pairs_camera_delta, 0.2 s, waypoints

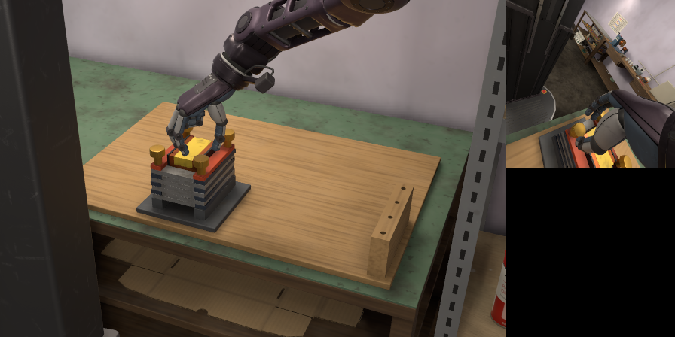R -84 -36 1125, -1 86 51, -98 9 -17, 36, tips 13 15 104, 20 63 105, 6 64 105, -9 34 54, -18 33 48. Base. Camera 700, 1 -86 -51

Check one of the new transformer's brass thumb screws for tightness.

position x=+2 y=-2 z=+2 rotation rx=+0.0 ry=-0.5 rz=-0.2 grip=+1 thumb thumb_x=+0 thumb_y=+0 thumb_z=+0 index index_x=+0 index_y=+0 index_z=+0 middle middle_x=+0 middle_y=+0 middle_z=+0 ring ring_x=+0 ring_y=+0 ring_z=+0 little little_x=+0 little_y=+0 little_z=+0 | base forward=+0 left=+0 turn_left=+0.0
